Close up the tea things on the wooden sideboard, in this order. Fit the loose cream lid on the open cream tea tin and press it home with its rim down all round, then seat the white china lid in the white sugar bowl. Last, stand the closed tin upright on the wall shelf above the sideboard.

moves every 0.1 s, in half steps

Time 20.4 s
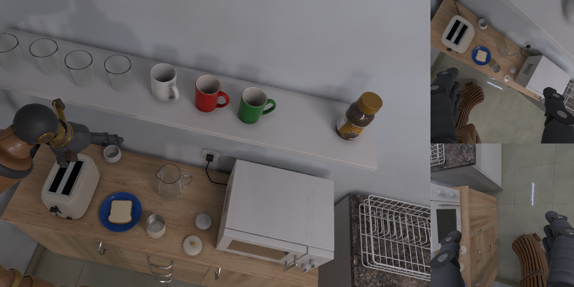C559 R581767186533591524490528405126t500425645i523574647m500574647r477574647e541736091 L438693354517593532594475525126t500576645i523426647m500426647r477426647e371684291

hold
Li500498499r500498499
Li500490495r500490495
Li500486493r500486493
Li500480489r500480489
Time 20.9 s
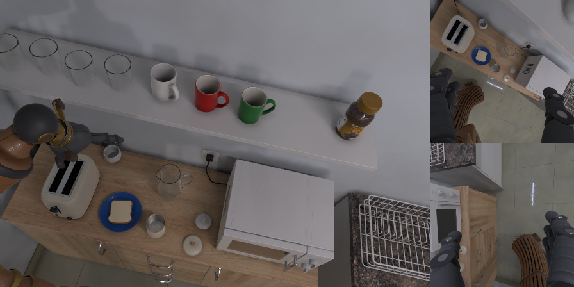C559 R581767186533591524490528405126t500425645i523574647m500574647r477574647e541736091 L438693354517593532594475525126t500576645i523416642m500426647r477416642e371684291

Li500485491r500485491
Li500487491r500487491
Li500491493r500491493
hold
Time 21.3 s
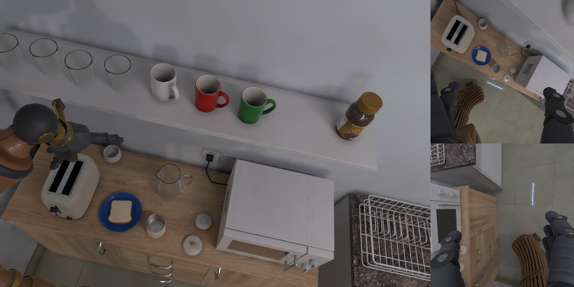C559 R581767186533591524490528405126t500425645i523574647m500574647r477574647e541736091 L438693354517593532594475525126t500576645i523401632m500426647r477401632e371684291

Lt500499500i500497497m500501500r500497497
L510506503498498499500t500491500m500509500
L525518506492496497500t500488500m500512500
L545532510487494493500t500489500m500511500
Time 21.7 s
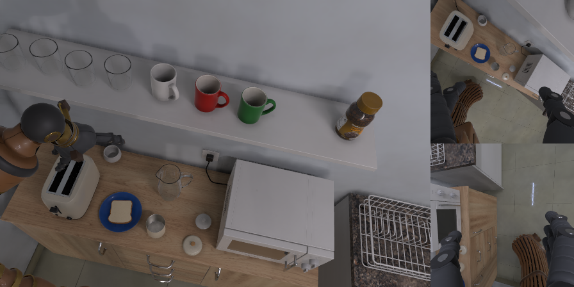C559 R581767186533591524490528405126t500425645i523574647m500574647r477574647e541735091 L442696355518594529593474528113t500567646i523401632m500436647r477401632e373684292

L562544513484494491500t500491499m500511499
L577562513478490489500t500493500m500511500
L588578514473486486500t500493500m500511500
L591588511467484484500t500494500m500512500
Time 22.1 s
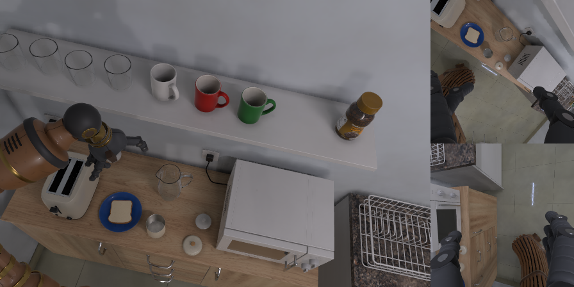C559 R581767186533591524490528405126t500425645i523574647m500574647r477574647e541735091 L460711357525596513587472541092t500558646i523401633m500449647r477401633e380683300

L590592506465484484500t500493500m500512500
L586598501463482483500t500492499m500512500
L581602497461478482500t500492499m500512500
L575604492458476482500t500491500m500511500
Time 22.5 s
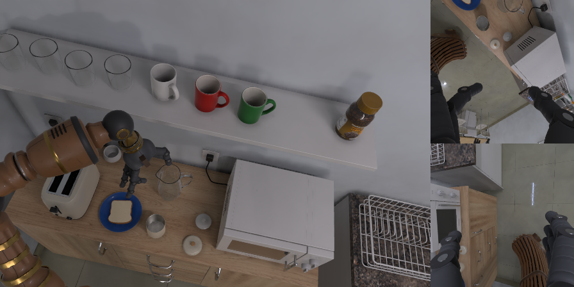C559 R582767186533591524490528405126t500425645i523574647m500574647r477574647e541735091 L479733357536593490576477561070t500550645i523401633m500463647r477401633e387687313

L571606487454474482500t500491500m500505500
L567608482450470481500t500490500m500505500
L564610480447468481500t500491500
L558606478446466483500t500489500m500502500
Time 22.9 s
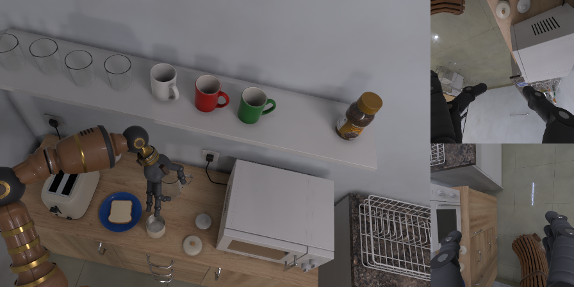C559 R581767186533591524490528405126t500425645i523574647m500574647r477574647e541735091 L495757352552578466557497582054t500541645i523401633m500469647r477401633e390700327

L552598476445462485500t500498500m500505499
L545590476445460487500t500493499i500498498m500513497r500498498
L538584475445460487500t500498500i500496496m500501500r500496496
L532578479445460487500t500492499i500497497m500506499r500497497
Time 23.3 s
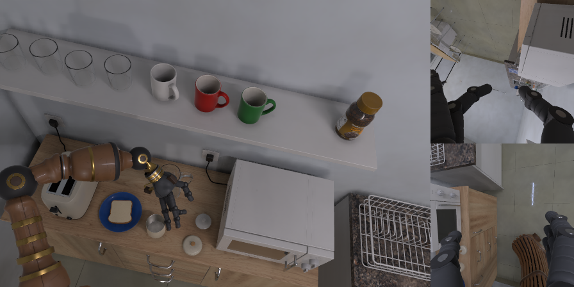C559 R582767186533591524490528405126t500425645i523574647m500574647r477574647e541735091 L504774348569558456535526590041t500535645i523402633m500476645r477402633e389719338

L526572484447458489500t500497500i500497498m500493501r500497498
L523566489447458491500
L520562490447458491500i500496496m500494501r500496496
L515556493450460491500i500497497r500497497e465618494
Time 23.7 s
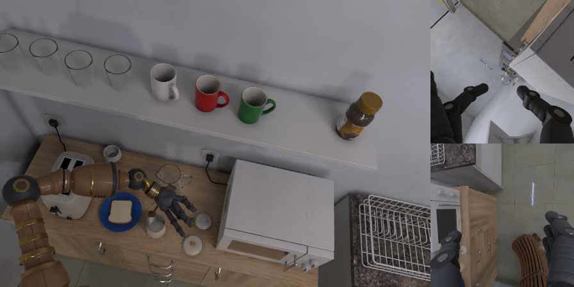C559 R581767186533591524490528405126t500425645i523574647m500574647r477574647e541735091 L510791345587532463508564576045t500532645i523400631m500470646r477400631e382742341

L512548497453462493500e473594490
L508546499456462496500e484562491
Re500502500 L504548501454462496500i500499499r500499499e480564483
L502550504452460495500e474592471
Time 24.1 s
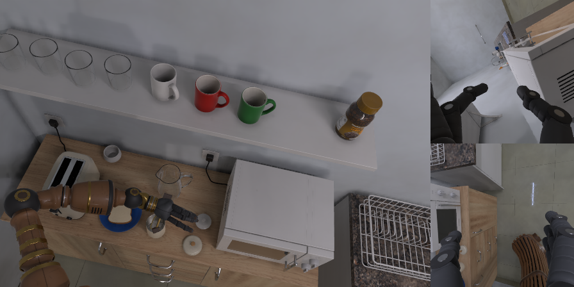C559 R582767186533591524490528405126t500425645i523574647m500574647r477574647e542736092 L512801345597518482493587548045t500532645i523398629m500470646r477398629e377760338

L500552507449458495500e473608458
Re502502501 L497550508451458496500e476606451
L494544508458464497500
L496536505464470499500
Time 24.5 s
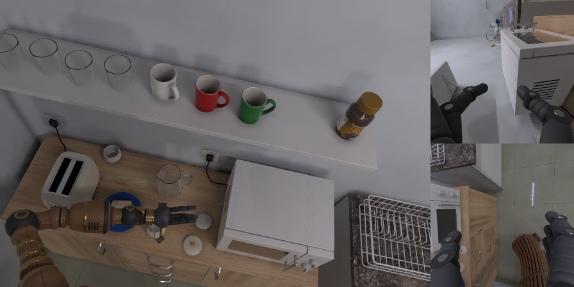C559 R581767186533591524490528405126t500425645i523574647m500574647r477574647e541735091 L511810347599513503487598515045t500532645i523398629m500470646r477398629e372783328

R501500498 L498536506466472500500
L495544506460468498500
L491552509452460498500
L489558509448458497500
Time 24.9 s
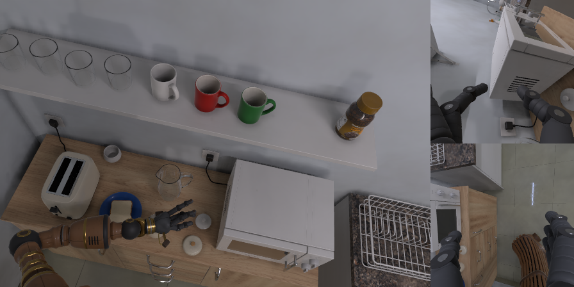C559 R581767186533591524490528405126t500425645i523574647m500574647r477574647e542736092 L510822350595517527490596475045t500532645i523397629m500470646r477397629e371800316

L489560505447458499500
L492562501446458500500
L496564499446458500500
L498566496446460500500
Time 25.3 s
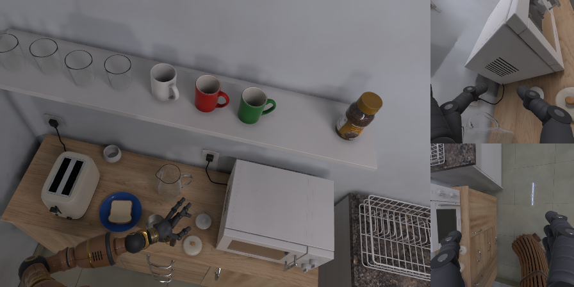C559 R581767186533591524490528405126t500425645i523574647m500574647r477574647e541736091 L508837351583532546506577436045t500532645i523397629m500470646r477397629e377818299

L500570493444460502500
L504570491444460502500
L508570486444462502500
L513570482445462505500
